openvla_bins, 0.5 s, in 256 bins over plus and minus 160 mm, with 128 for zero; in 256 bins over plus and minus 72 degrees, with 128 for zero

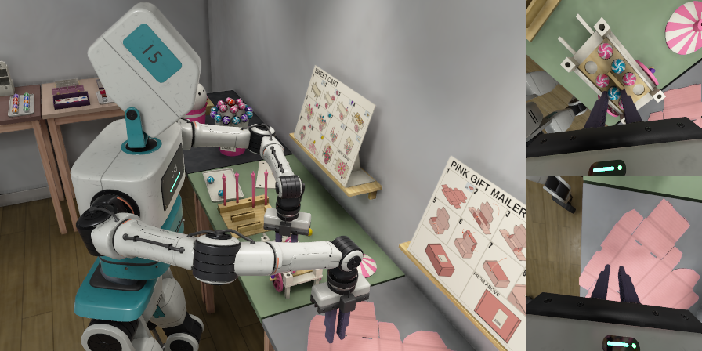R 176 390 1185, -1 85 52, 93 -18 31, 20. L 67 252 1451, -1 86 52, 98 12 -18, 30. Base. Camera 1054, 1 -85 -52

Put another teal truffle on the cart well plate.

128 128 128 128 128 128 40 128 128 128 128 128 128 67 128 128 128
